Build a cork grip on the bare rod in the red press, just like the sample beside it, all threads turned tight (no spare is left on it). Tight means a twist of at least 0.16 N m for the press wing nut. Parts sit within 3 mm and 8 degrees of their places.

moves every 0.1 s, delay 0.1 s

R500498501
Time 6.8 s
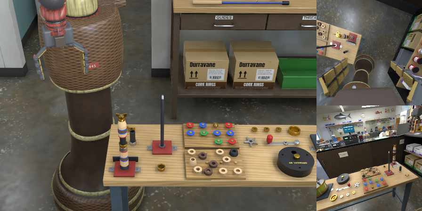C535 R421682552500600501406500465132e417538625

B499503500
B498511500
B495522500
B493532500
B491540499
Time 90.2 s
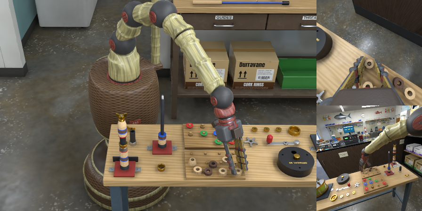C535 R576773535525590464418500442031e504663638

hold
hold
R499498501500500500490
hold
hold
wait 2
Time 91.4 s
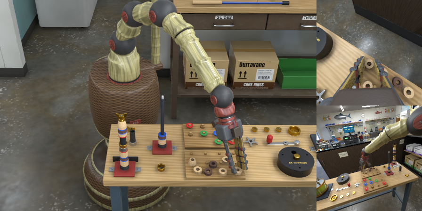C535 R575770536525590464418500442030e503661639

R482464507500501500500
R476459509500503500500
R470458510501503500500
R467458511501504500500
R465459512501504500500
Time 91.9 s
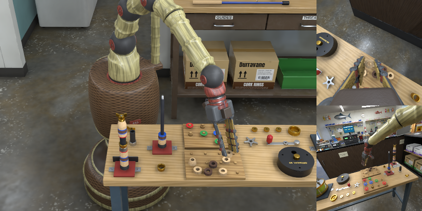C535 R562749540525589463416500446030e492647649

R465460513500504501500
R464461513500505501500
R463462513501505501500
R462462513501505500500
R462463514500505500500
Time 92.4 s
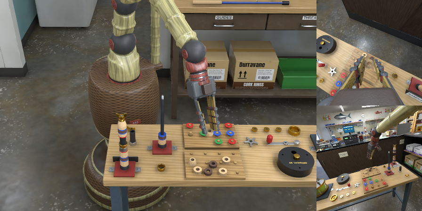C535 R543729547521589461412500453030e480635662

R462464516500505501500
R461466519501504501500
R460469521501504500500
R459472524501505500500
R460476527501505501500
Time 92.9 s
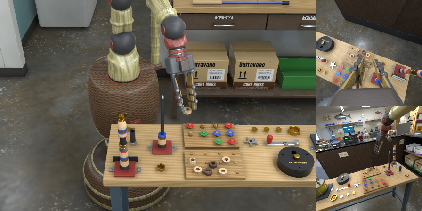C535 R522712557518589459408501460030e468626679

R464482528500503501500
R468488527500503501500
R475493523
R482497518
R488500513501501500500
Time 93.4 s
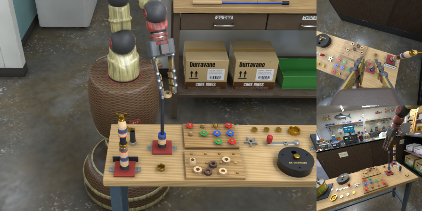C535 R507707569516589458407500464030e460623694

R491500510
R493499507
R495499506
hold
hold
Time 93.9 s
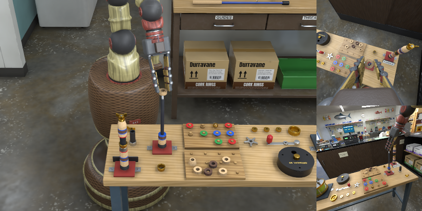C535 R505707573516590458406500465030e459623698

hold
R499504501
R498509501
R498512501
R499512501
